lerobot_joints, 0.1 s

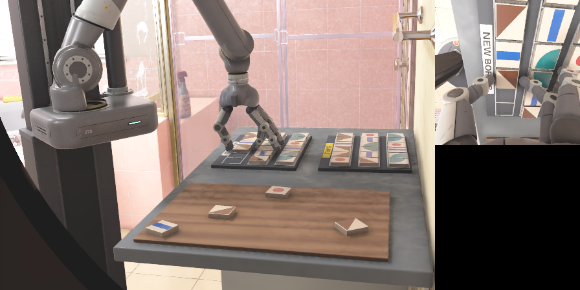R joints -69 26 7 124 -17 34 35, 171 426 34, 2 1 -100, 77 64 2, 52, tips 0 -40 176, 30 107 171, 0 35 178, -30 106 171. Torso joints 713. Base. Camera 1471 -527 472, -80 53 -26, 57 82 -6
{"j1.pos": -69.4, "j2.pos": 25.8, "j3.pos": 7.3, "j4.pos": 124.1, "j5.pos": -16.8, "j6.pos": 34.4, "j7.pos": 34.7, "grip.pos": 34, "thumb_x.pos": 0.0, "thumb_y.pos": -40.4, "thumb_z.pos": 176.0, "index_x.pos": 30.3, "index_y.pos": 106.7, "index_z.pos": 170.5, "middle_x.pos": 0.0, "middle_y.pos": 35.3, "middle_z.pos": 178.5, "ring_x.pos": -30.3, "ring_y.pos": 105.5, "ring_z.pos": 171.0, "t1.pos": 713.3, "forward.pos": 0.0, "left.pos": 0.0, "turn_left.pos": 0.0}

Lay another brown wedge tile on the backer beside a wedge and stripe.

{"j1.pos": -69.4, "j2.pos": 25.3, "j3.pos": 7.4, "j4.pos": 124.1, "j5.pos": -16.8, "j6.pos": 34.9, "j7.pos": 34.5, "grip.pos": 35, "thumb_x.pos": 0.0, "thumb_y.pos": -40.8, "thumb_z.pos": 176.1, "index_x.pos": 30.3, "index_y.pos": 107.1, "index_z.pos": 170.4, "middle_x.pos": 0.0, "middle_y.pos": 34.8, "middle_z.pos": 178.5, "ring_x.pos": -30.3, "ring_y.pos": 105.7, "ring_z.pos": 171.1, "t1.pos": 713.4, "forward.pos": 0.0, "left.pos": 0.0, "turn_left.pos": 0.0}
